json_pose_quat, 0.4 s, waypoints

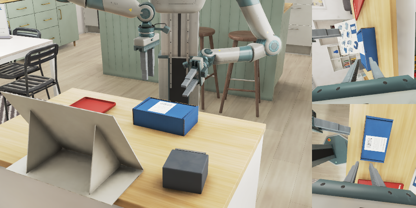R 462 -80 180, 1 1 -100, 94 -34 0, 40. L 414 73 103, 90 -32 -30, -28 10 -95, 40. Base. Camera 1872 182 674, -90 -15 -40, -15 99 -2
{"right": {"position": [0.462, -0.080, 0.180], "rotation": [0.002, -0.817, -0.576, -0.005], "gripper": 0.040}, "left": {"position": [0.414, 0.073, 0.103], "rotation": [0.341, -0.466, 0.658, -0.483], "gripper": 0.040}, "base": [0.000, 0.000, 0.000]}

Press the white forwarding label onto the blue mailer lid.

{"right": {"position": [0.447, -0.120, 0.202], "rotation": [0.000, -0.819, -0.574, 0.002]}, "left": {"position": [0.408, 0.107, 0.134], "rotation": [0.332, -0.473, 0.669, -0.467]}, "base": [0.001, 0.000, 0.000]}
